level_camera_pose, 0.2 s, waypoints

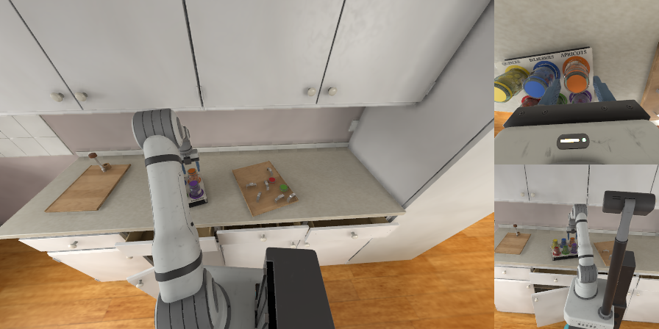R -306 617 664, 1 100 -1, 96 0 29, 64. Base. Head -87 41. Camera 742, 0 66 76, 100 0 0
R424654416501600499596500529064 B500500500 E500500

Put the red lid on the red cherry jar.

R424651416501600499596500529064
